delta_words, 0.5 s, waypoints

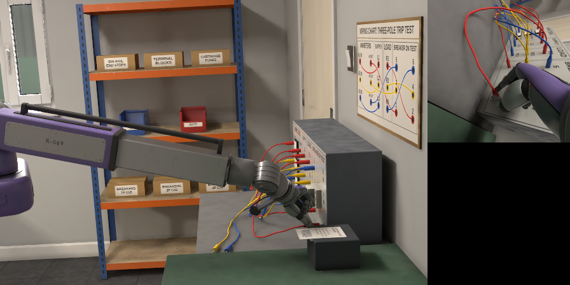R 240 527 1549, 63 78 -5, 9 0 100, 0, tips 15 35 122, 17 59 122, 7 33 73, -8 29 66, -17 30 59. Base. Camera 1391, -1 18 98, 100 5 0

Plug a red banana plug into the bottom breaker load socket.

R right 4 up 2 near 2t502516494i502486496m500500499r499499498l501501500 B500500500
